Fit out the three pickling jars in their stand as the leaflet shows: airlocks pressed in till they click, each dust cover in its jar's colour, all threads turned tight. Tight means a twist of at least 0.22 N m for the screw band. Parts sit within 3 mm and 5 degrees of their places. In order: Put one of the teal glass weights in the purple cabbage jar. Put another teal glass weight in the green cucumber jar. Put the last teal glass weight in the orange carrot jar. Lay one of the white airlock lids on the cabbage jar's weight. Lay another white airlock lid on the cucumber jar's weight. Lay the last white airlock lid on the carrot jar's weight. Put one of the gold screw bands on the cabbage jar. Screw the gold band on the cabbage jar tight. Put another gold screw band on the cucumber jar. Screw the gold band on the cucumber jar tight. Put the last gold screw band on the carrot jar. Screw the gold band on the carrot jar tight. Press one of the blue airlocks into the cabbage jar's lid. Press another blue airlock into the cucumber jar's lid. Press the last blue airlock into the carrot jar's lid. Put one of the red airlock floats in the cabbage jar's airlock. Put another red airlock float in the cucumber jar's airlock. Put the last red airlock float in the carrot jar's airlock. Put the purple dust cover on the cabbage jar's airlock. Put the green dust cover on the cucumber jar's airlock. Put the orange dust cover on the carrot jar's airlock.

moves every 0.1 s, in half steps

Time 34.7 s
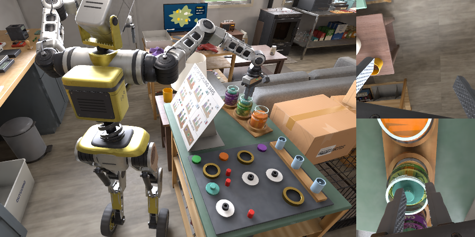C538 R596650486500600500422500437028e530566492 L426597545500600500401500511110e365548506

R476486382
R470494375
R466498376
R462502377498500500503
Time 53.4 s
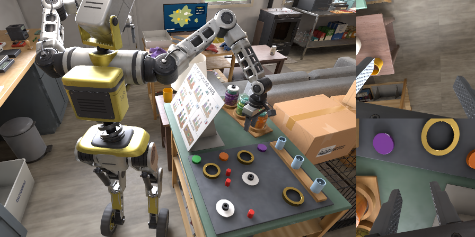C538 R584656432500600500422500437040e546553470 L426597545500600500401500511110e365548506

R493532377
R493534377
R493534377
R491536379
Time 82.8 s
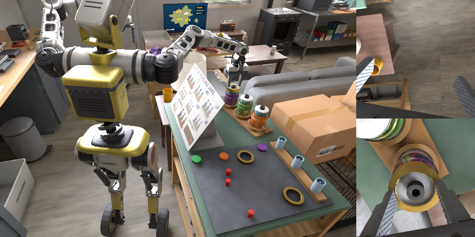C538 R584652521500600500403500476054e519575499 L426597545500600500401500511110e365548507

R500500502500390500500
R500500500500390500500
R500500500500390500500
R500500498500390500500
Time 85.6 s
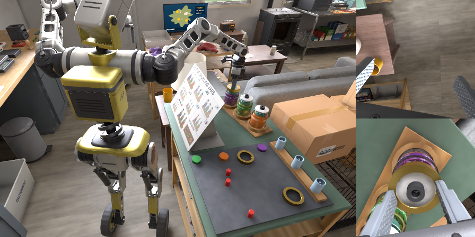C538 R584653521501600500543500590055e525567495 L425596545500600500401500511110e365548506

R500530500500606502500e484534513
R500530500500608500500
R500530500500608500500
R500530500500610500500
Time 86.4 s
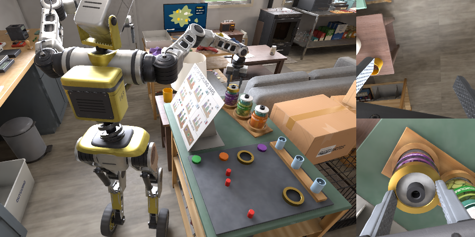C538 R584653521500600500591500459055e520574498 L425596545500600500401500511110e365548506

R500530500500610500500
R500530500500608500500
R500530500498608502500
R500530498498610502500
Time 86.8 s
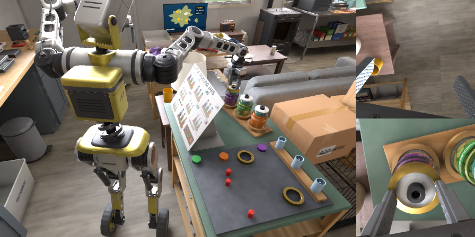C538 R584653521501600500536500407055e519577499 L425596545500600500401500511110e365548506

R500530498500610502500
R500530498500608500500
R500530500500608502500
R500530498500610502500
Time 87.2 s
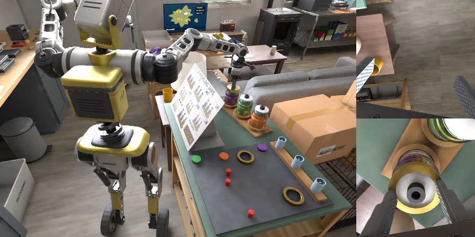C538 R584653521501600500460500409055e518579500 L425596545500600500401500511110e365548506

R500530498500610502500
R500530498500608500500
R500530498500608500500
R500530498500606500500
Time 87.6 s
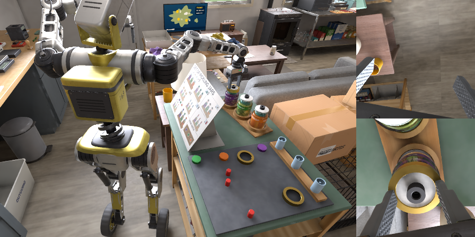C538 R584653521500600500407500464054e518581500 L425596545500600500401500511110e365548506

R500530498500596500500
R500530498500584500500
R500530498500570500500
R500530500500560500500
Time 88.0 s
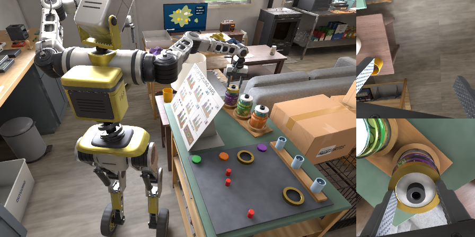C538 R584654521500600501403500524055e517582500 L425596545500600500401500511110e365548506

R500530500500554500500
R500530502500550500500
R500530502498534500500
hold
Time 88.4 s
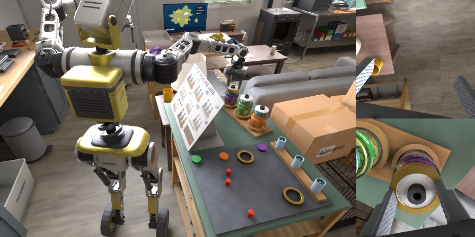C538 R584654521500600500414500552054e517583500 L425596545500600500401500511110e365548506

R500530500500506500500
hold
hold
hold
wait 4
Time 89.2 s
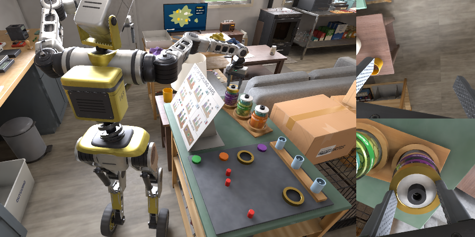C538 R584654521500600501415500552054e517583500 L425596545500600500401500511110e365548506

R500516502
R500502502e500492500
R500484500
R502466498
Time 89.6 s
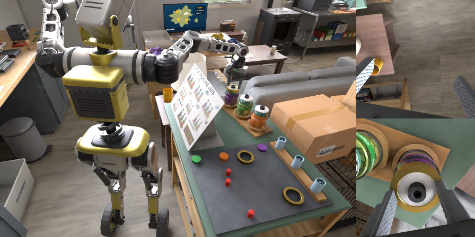C538 R584653521500600500415500553054e517581501 L426597545500600500401500511110e365548506

R500460482500496500500
R500468459500486500503
R504476428500462500500
R504480399500438500508
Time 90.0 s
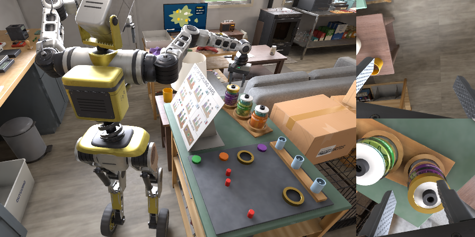C538 R584645509500600500407500536065e515575501 L426596545500600500401500511110e365548506

R502488381500424500500
R501496375500418500508
R500508371498418500500e523468485
R502516371498418500509e536468478
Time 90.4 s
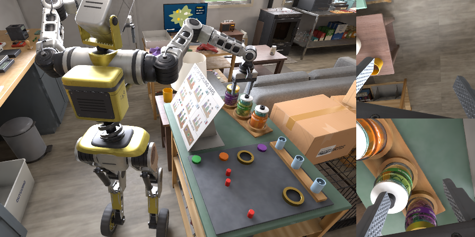C538 R584644486500600501401500485073e517568499 L426596545500600500401500511110e365548506

R502522373498416500500e546476474
R501528375498416500506e553486471
R499534376500418500500e560492465
R499538378500418500500
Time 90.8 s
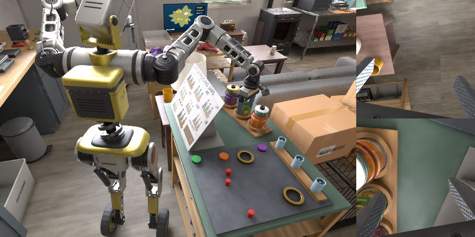C538 R584651456500600501432500426088e528564492 L426596545500600500401500511110e365548506

R500544380500416498500
R498548382498416498500
R499554384498418500500
R497558388500418500500
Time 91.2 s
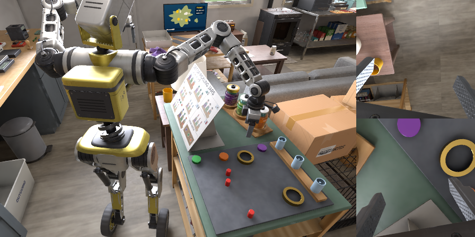C538 R584662431499600500487500401088e544566479 L426596545500600500401500511110e365548506

R499560396500420498500
R498558409500430498500
R496548433498454500500
R498534460500478500500
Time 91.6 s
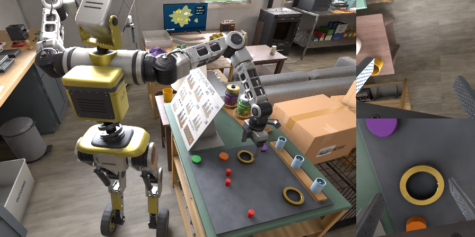C538 R583673414500600500529500404088e557572464 L426596545500600500401500511110e365548506

R498518482
hold
hold
hold
R494514499
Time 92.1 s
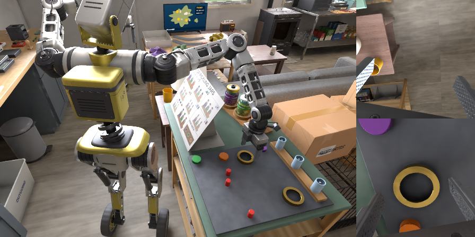C538 R583674412500600501530501405088e558573461 L426596545500600500401500511110e365548506

R489530498
R489536496
R494532499
R496530499
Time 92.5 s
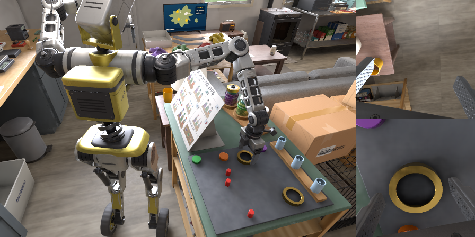C538 R581681412500600501530501405088e560575458 L426596545500600500401500511110e365548506

R498526500
R500516500
R500506500
hold
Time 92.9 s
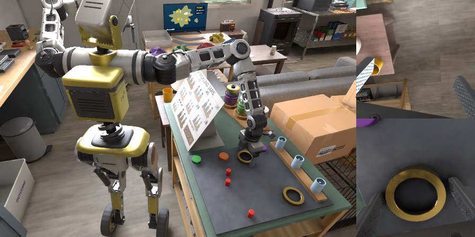C538 R580685412500600501530501405088e561577456 L426596545500600500401500511110e365548506

R500500500498500500460
R500500500498500500460
R500500500500500500460
R500500500500500500490
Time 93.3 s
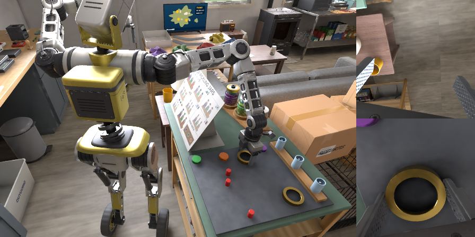C538 R580685412500600500530500405073e560577456 L426597545500600500401500511110e365548506

R500500500500500500490
R500500500500500500490
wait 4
R500488500
R501474504500498500500
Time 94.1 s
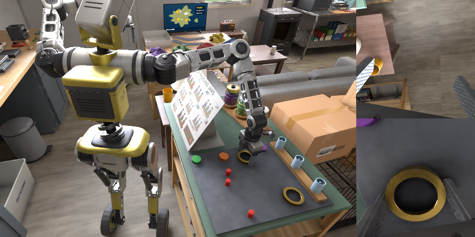C538 R580684411500600500530500405073e560576457 L426596545500600500401500511110e365548506

R502454518500482500500
R501440535500464500500
R503432553500444500500
R506434568500428500500
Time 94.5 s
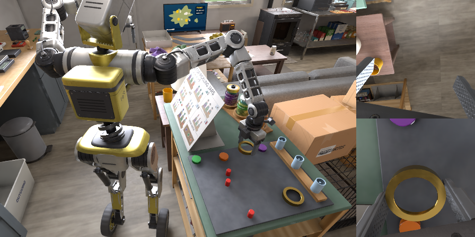C538 R581672418500600500552500415073e555570466 L426597545500600500401500511110e365548506

R510440578500422500500
R511444582500422502500
R511448583500422502500
R511452585500422500500
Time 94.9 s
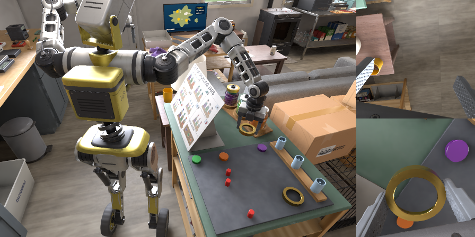C538 R583660435500600500591500458073e544562478 L426597545500600500401500511110e365548506

R514454587500422500500
R514458589500422500500
R517462591500422500500
R517466592500422500500
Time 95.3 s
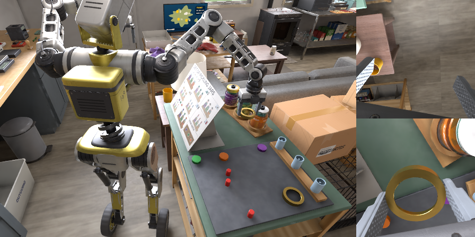C538 R586650454500600500599500515073e534556485 L426597545500600500401500511110e365548506

R519470594500422502500
R519474594500422502500
R524478595500422500500
R524484595502422500500
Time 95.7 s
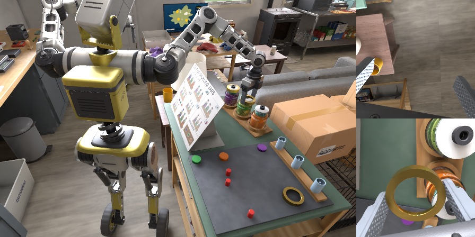C538 R591645475500600499574500568073e529554487 L426596545500600500401500511110e365548506

R525492593502424500500
R524502587500430500500
R519512563500452500500
R514518538502478500500
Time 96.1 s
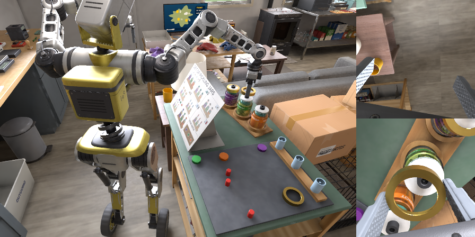C538 R596645492500600499533501594073e531558488 L426597545500600500401500511110e365548506

R508512517502494500500
hold
hold
hold
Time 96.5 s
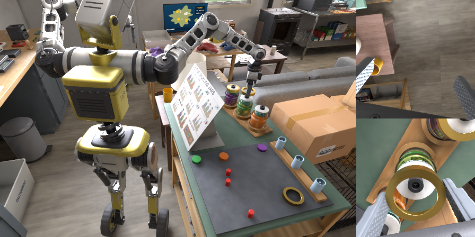C538 R597646494500600500530500595073e532560488 L426597545500600500401500511110e365548506

R500512500
R500520500
R500518500
R500512500
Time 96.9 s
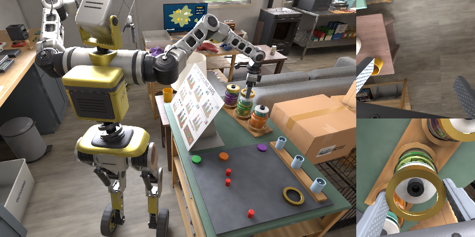C538 R597649495500600500530500595073e533561488 L426597545500600500401500511110e365548506

R500516500
R500524500
R500528500
R500526500
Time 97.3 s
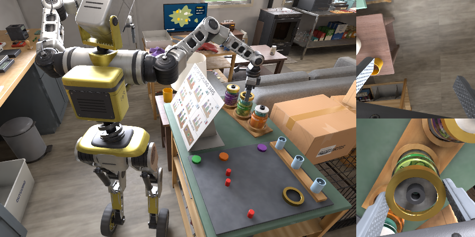C538 R597654495500600500531500595073e534564488 L426597545500600500401500511110e365548506

R500516500
hold
hold
R500502500500516500500
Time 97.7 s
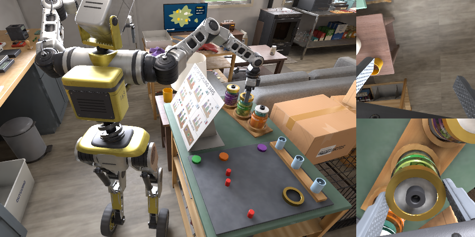C538 R597655495500600500532500595073e534565488 L425597545500600500401500511110e365548506

R500502500500538500500
R500504500500558500500
R500504500500574500500
R500504498500590500500
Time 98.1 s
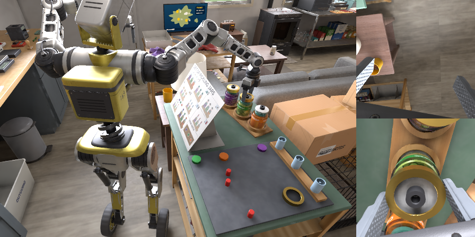C538 R597655495500600500570500571073e533567490 L425597545500600500401500511110e365548506

R500504498500600500500
R500504498500604500500
R500504498500604500500
R500504498500604500500
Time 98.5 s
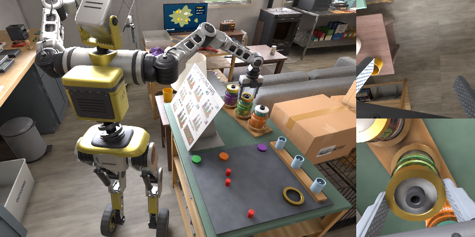C538 R597656495500600500600500504073e531571492 L426597545500600500401500511110e365548506

R498504500500604500500
R498504500500606500500
R498504498500606500500
R498504500500604500500
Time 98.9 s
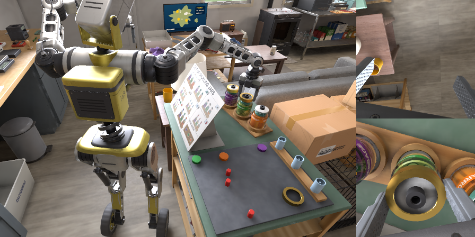C538 R597656495500600500575500434073e530574493 L426596545500600500401500511110e365548506

R498504500500604500500
R498504500500604500500
R498504500500606500500
R498504500500606500500
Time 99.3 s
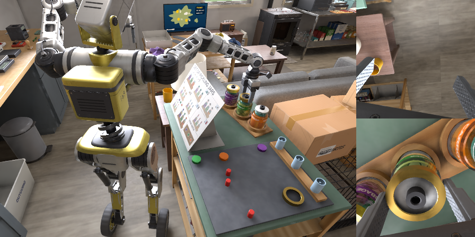C538 R597656494500600500508500400073e529577494 L426596545500600500401500511110e365548506

R498504500500604500500
R498504500500604500500
R498504502500604502500
R498504502500606500500
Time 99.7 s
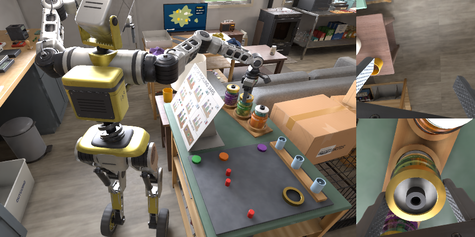C538 R597656494500600500445500417073e528579495 L426596545500600500401500511110e365548506

R498504502500606500500
R498504502500604500500
R498504502502604500500
R498504502502604500500
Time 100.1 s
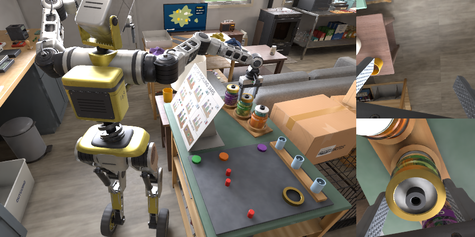C538 R597656494500600500401500488073e527581495 L426596545500600500401500511110e365548506

R500504502500604500500
R500504502500604500500
R500504502502606500500
R500504502502606500500
